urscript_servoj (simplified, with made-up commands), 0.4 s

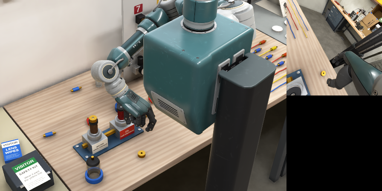R joints 71 24 -110 106 -82 88 58, 295 -50 136, 0 0 -100, -91 -41 0, 55, tips 15 12 124, 24 81 126, 6 82 125, -10 41 66, -22 39 59. Torso joints 858. Base. Camera -480 708 1136, 55 -55 -63, -71 -71 1
servoj([1.2470, 0.4254, -1.9156, 1.8446, -1.4338, 1.5362, 1.0159])
rq_move(109)
set_thumb([0.015, 0.012, 0.124])
set_index([0.024, 0.081, 0.126])
set_middle([0.006, 0.082, 0.125])
set_ring([-0.010, 0.041, 0.066])
set_little([-0.022, 0.039, 0.059])
set_torso([0.858])
set_base([0.000, 0.000, 0.0000])

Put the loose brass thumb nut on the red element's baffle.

servoj([1.1146, 0.6386, -1.8538, 1.8614, -1.4151, 1.1708, 1.4480])
set_little([-0.021, 0.039, 0.059])
set_base([0.000, 0.000, -0.0002])
